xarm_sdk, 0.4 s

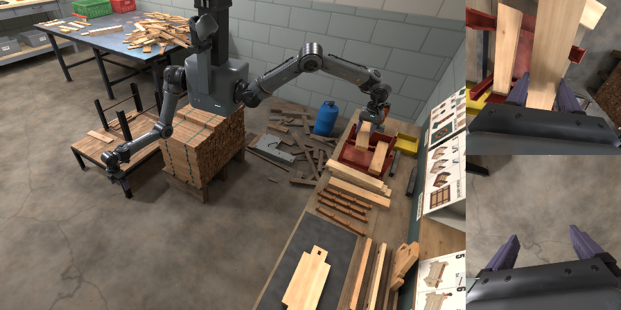R 536 -357 604, 0 0 -100, 0 100 0, 94. L -46 804 1018, 0 0 -100, 3 -100 0, 49. Base. Camera 1144 676 1746, -67 -33 -66, -45 89 2
right.set_servo_cartesian([536.2, -357.4, 603.5, 180.0, 0.0, 180.0])
right.set_gripper_position(850)
left.set_servo_cartesian([-46.3, 803.9, 1017.6, 179.9, -0.3, 1.8])
left.set_gripper_position(446)
base.move(0.0, 0.0, 0.0)

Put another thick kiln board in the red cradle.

right.set_servo_cartesian([536.3, -357.0, 603.8, 180.0, 0.0, 180.0])
left.set_servo_cartesian([-68.3, 802.1, 1007.3, 179.9, -0.3, -5.2])
left.set_gripper_position(358)
